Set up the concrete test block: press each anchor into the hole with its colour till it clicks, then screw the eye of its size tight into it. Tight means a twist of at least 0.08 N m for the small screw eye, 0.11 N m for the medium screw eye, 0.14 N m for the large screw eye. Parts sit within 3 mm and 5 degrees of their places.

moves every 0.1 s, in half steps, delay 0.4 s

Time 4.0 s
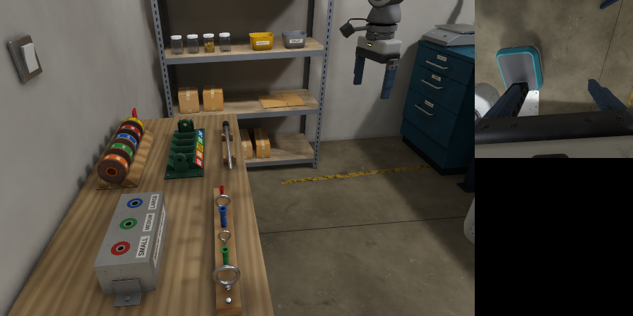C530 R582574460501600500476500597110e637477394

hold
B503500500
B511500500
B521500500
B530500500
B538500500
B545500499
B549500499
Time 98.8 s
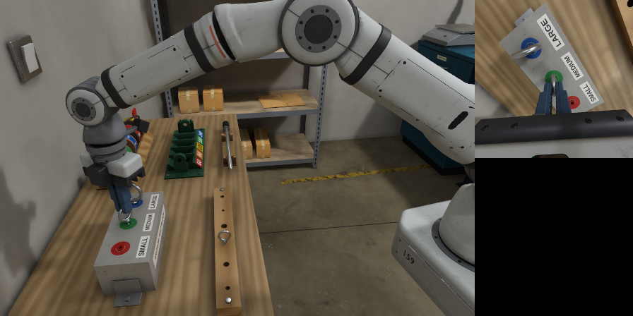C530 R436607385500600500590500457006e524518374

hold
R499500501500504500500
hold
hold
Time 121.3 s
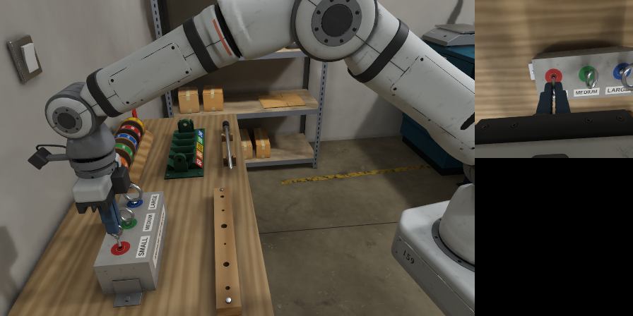C530 R437604368500600500493500600004e526515365

R500506500
hold
hold
R500506500499542499500
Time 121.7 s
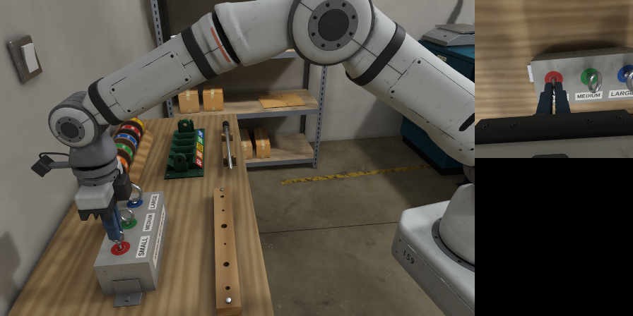C530 R437607368500600500493500600004e525516365

R500506500499584499500
R500504500499604499500
R500504500500604500500
R500504500500604500500
R500504500500606500500
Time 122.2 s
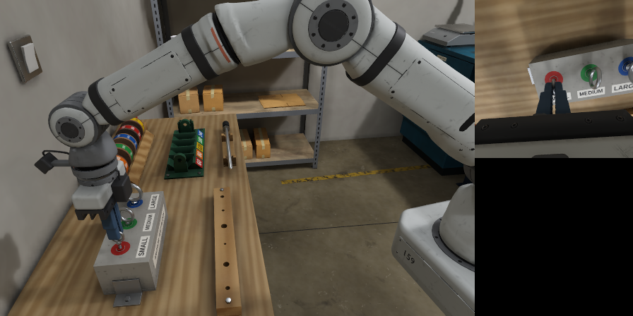C530 R437607368500600500513500599004e525516365

R500504500497606500500
R500504500497604500500
R500504500500604500500
R499504499500606500500
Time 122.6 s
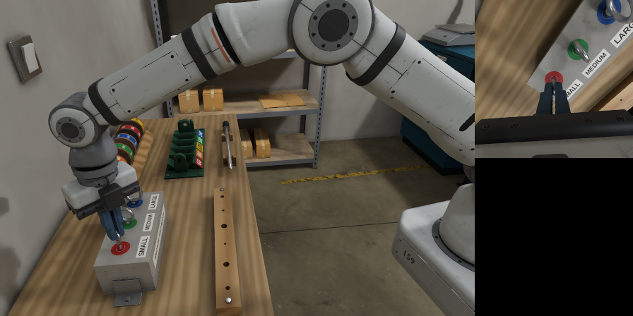C530 R437607368500600500577500564004e525516365

R499504499500606500500
R499504499497604500500
R499504499499604501500
R499504499499606501500
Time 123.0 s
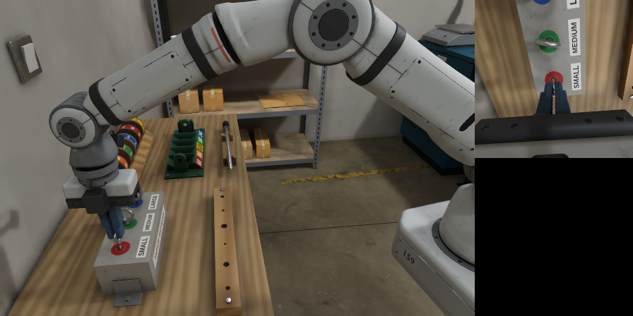C530 R438608368500600501600500494004e525516365

R499502499499606501500
R497502500499598501500
R497502500499562501500
R497502500499524501500
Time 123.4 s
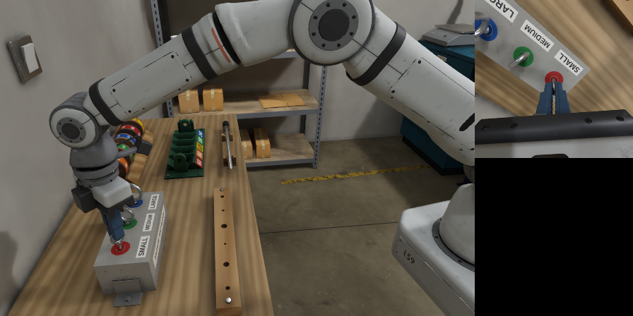C530 R438608368500600500575500434004e525516365

hold
hold
R500500500500500500500
hold
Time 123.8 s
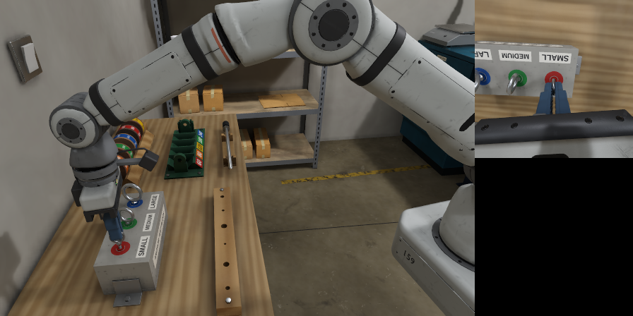C530 R438608368500600500519500402004e525516365

hold
hold
R500500500500500500531
hold
hold
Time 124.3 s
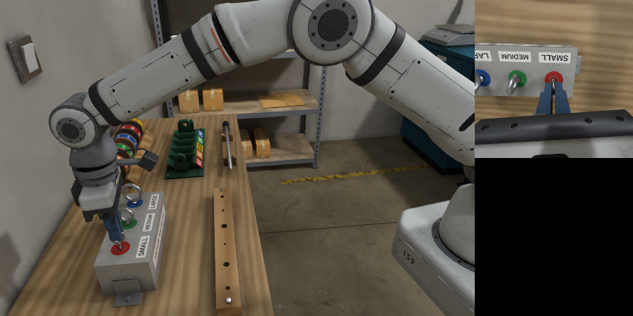C530 R438608368500600500519500402004e525516365

hold
hold
hold
R500500500500498500500
R500500500499462501500
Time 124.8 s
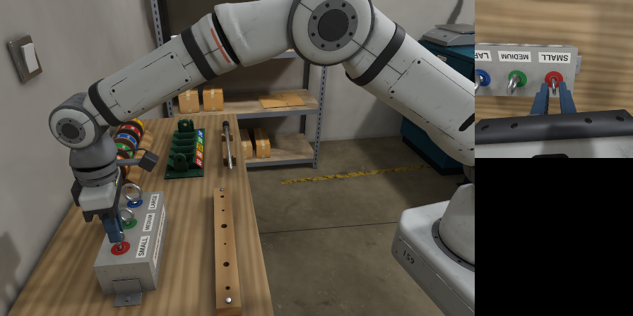C530 R438608368500600500519500402020e525516365

R499500501500418503500
R499500501501392501500
R499500499500386500500
R499500499500386500500
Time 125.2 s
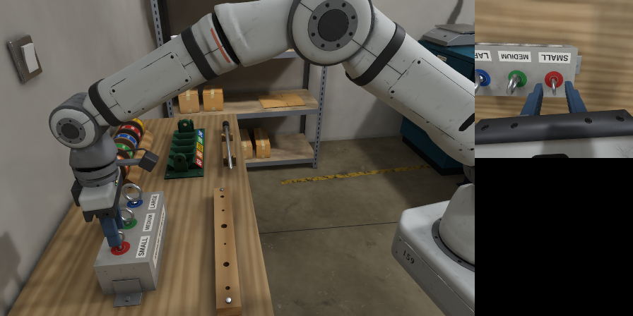C530 R438608368500600500519500402035e525516365

R501500501500386500500
R501500501501386501500
R500500500501386501500
R500498500500384500500
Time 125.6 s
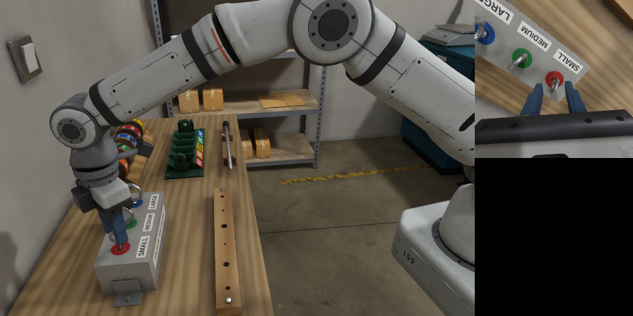C530 R437608368500600500578500437035e525516365

R500498500500384500500
R500500500500386500500
R501500499500386500500
R501500499501386501500
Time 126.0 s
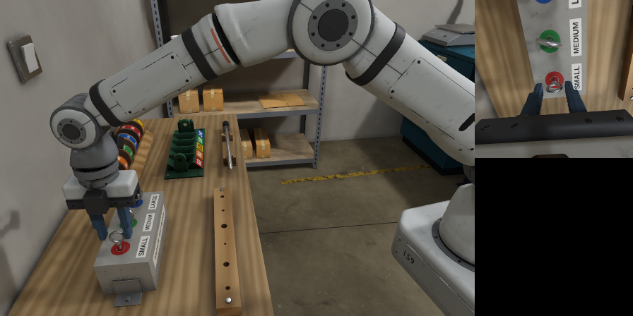C530 R437608368500600500600500504035e525516365

R501498501501384501500
R501498501500384500500
R500498500500386500500
R500500500501386501500
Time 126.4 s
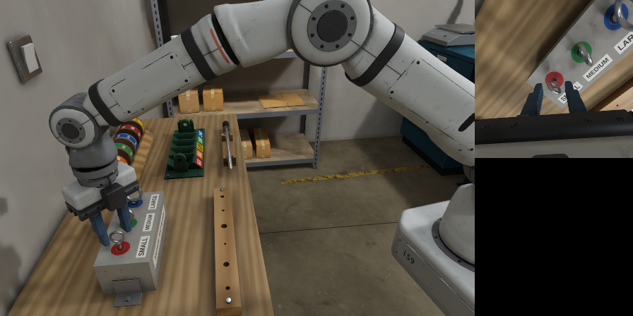C530 R437608368500600499555500583035e525516365

R500500500501386501500
R500500500500386500500
R500500500500386500500
R501500501501384501500
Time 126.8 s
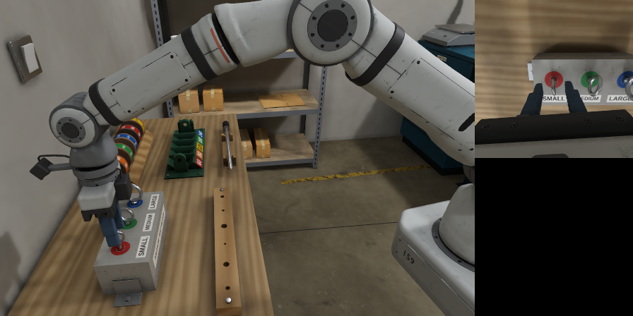C530 R437608368500600499475501597035e525516365

R501498501501384501500
R500498500501386501500
R500500500500386500500
R500500500500386500500
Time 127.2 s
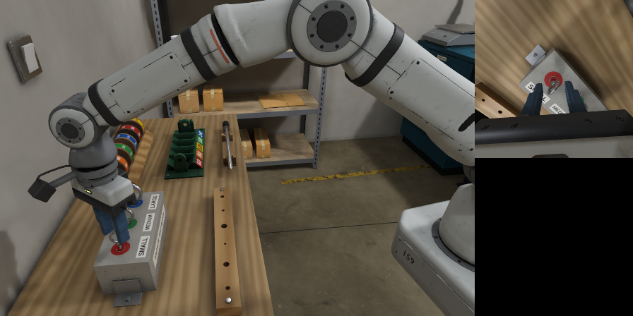C530 R437608368500600500411500546035e525516365

R500498500500386500492
R500498500501384501500
R500500500501388501500
R500500500500422500500
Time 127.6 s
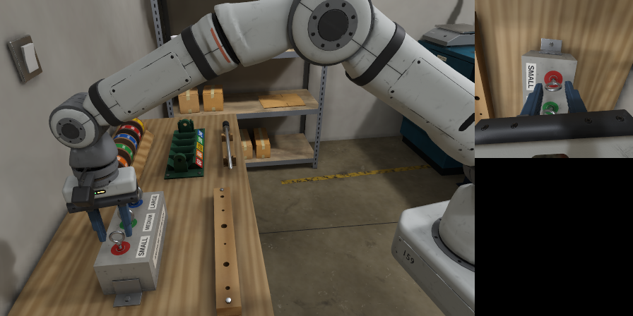C530 R437608368500600500406500465035e525516365

hold
R500500500500494500500
R503498500500500500473
hold
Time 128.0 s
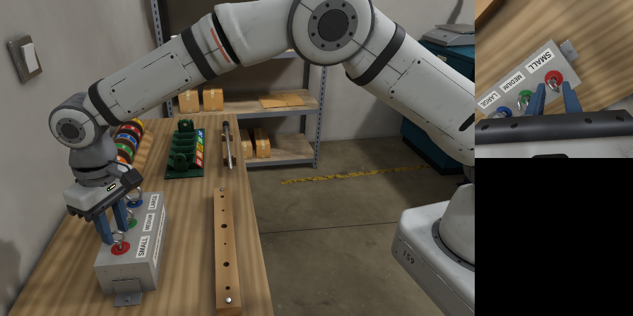C530 R437608368500600500463500407027e525516365

R500500500
hold
hold
hold
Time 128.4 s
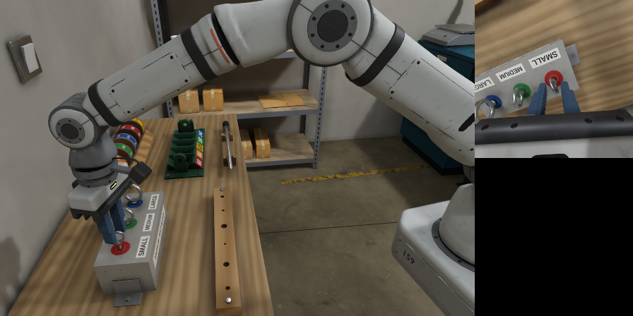C530 R437608368500600500477500403018e525516365

R500500500500504500500
R500500500500538500500
R500500500500582500500
R500500500500606500500
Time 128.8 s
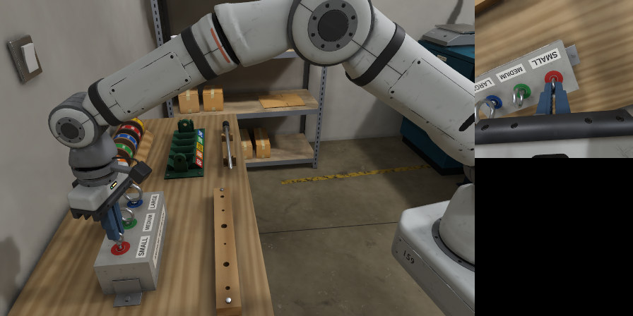C530 R437608368500600500477500403004e525516365

R500500500500614500500
R500500500500614500500
R500500500500614500500
R500500500500614500500
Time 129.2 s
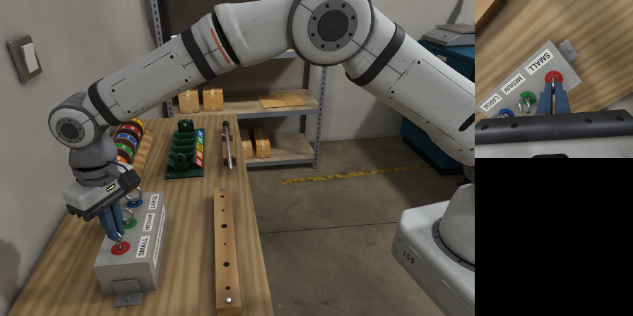C530 R437608368500600500441500419004e525516365

R500500500500616500500
R500500500500616500500
R500500500499616501500
R500500500499614501500
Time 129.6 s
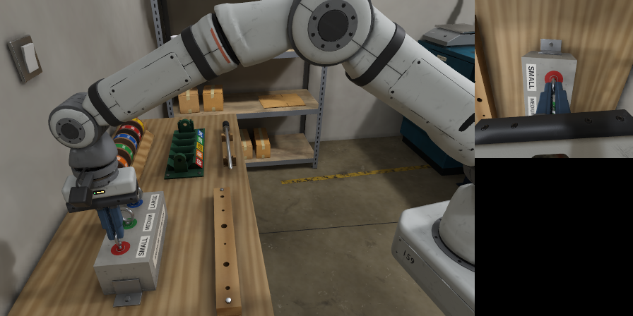C530 R438608368500600500401500489004e525516365

R500500500499614499500
R497500500499614499500
R497500500499616501500
R499500501499616501500
